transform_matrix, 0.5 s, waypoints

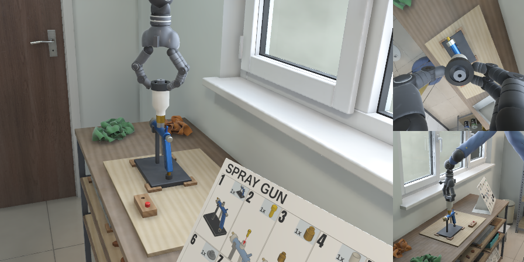R 758 -27 299, 0 0 -100, 68 -73 0, 50, tips 0 -37 167, 15 36 164, -15 36 164. Camera 152 -1059 603, 55 76 -35, 82 -58 3
matrix: 0.733 0.681 -0.005 0.758 0.681 -0.733 0.002 -0.027 -0.002 -0.005 -1.000 0.299; gripper: 0.050; thumb: 0.000 -0.037 0.167; index: 0.015 0.036 0.164; middle: -0.015 0.036 0.164

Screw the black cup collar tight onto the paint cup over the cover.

matrix: 0.733 0.681 -0.002 0.758 0.681 -0.733 -0.001 -0.027 -0.002 0.000 -1.000 0.299; gripper: 0.035; thumb: 0.000 -0.026 0.162; index: 0.015 0.026 0.160; middle: -0.015 0.026 0.159
